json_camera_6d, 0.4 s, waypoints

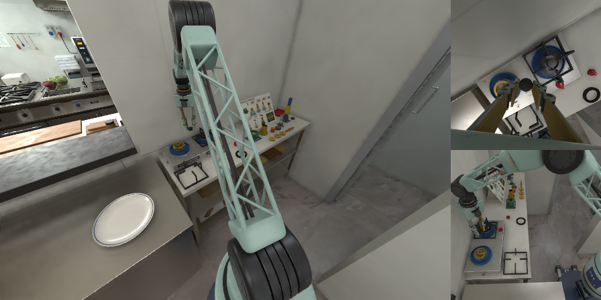R -256 -173 1097, 0 78 63, 100 1 -1, 37. Base. Camera 758, 0 -78 -62
{"arm": {"position": [-0.256, -0.173, 1.097], "rotation": [0.012, -0.629, 0.777, 1.000, 0.006, -0.011], "gripper": 0.037}, "base": [0.000, 0.000, 0.000]}

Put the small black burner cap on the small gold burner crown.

{"arm": {"position": [-0.330, -0.116, 1.073], "rotation": [-0.090, -0.620, 0.779, 0.996, -0.053, 0.073], "gripper": 0.029}, "base": [0.000, 0.000, 0.000]}
